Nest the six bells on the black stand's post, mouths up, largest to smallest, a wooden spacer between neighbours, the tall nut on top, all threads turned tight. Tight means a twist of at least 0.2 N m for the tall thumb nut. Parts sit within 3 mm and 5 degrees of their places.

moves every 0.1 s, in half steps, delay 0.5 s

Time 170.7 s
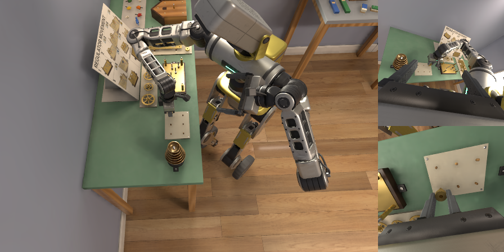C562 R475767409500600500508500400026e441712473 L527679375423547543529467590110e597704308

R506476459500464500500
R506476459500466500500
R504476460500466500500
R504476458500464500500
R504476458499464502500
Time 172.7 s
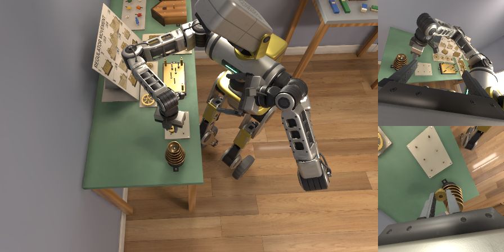C562 R480739371500600500596500474026e444697432 L527679375423547543529467590110e597704308

R507500453500468500500
R505504461498472499500
R503502477497482501500
hold
R500500500
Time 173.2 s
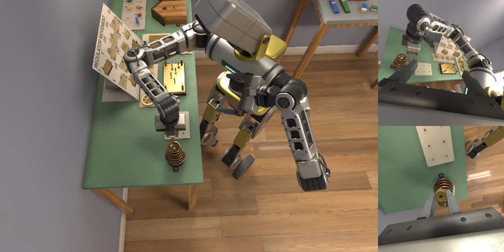C562 R481736362500600500600500507026e447694424 L527679375423547543529467590110e597704308

hold
R500502500
R500506500
R500512500
R500514500
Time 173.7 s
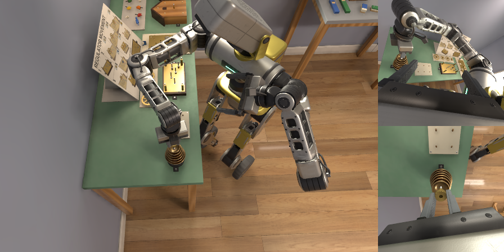C562 R482736353500600500596500527026e451694417 L527679375423547543529467590110e597704308

R500514500
R500514500
R500512500
R500506500
hold
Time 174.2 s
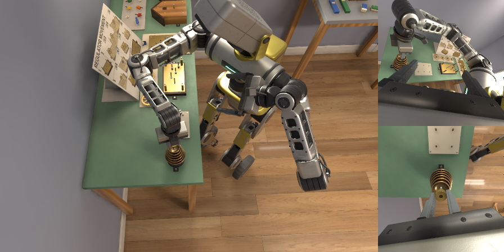C562 R482738353500600500596500527026e451695418 L527679375423547543529467590110e597704308

hold
R499502502501546498500
R499502502501592498500
R499502502500606500500
R500502500500608500500
R500502500501608498500
